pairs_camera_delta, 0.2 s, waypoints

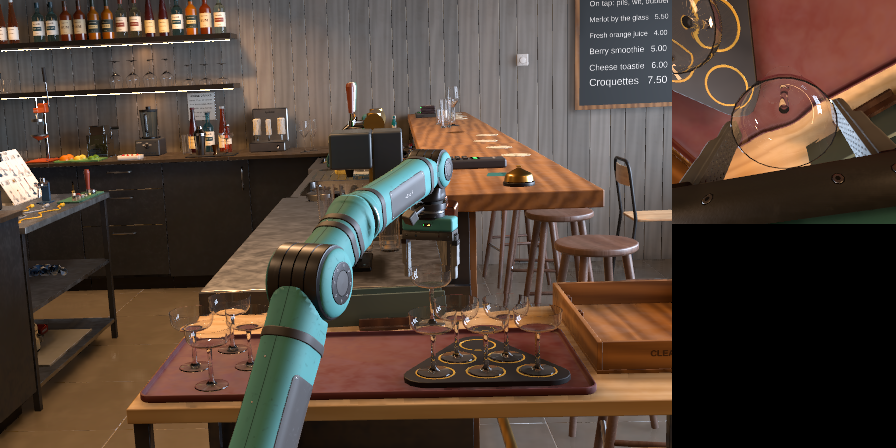R 206 103 1899, 4 99 17, -93 -3 38, 93. Camera 599, -4 -98 -17

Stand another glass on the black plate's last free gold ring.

position x=+67 y=+11 z=-20 rotation rx=-0.3 ry=-2.4 rz=-1.0 grip=-6
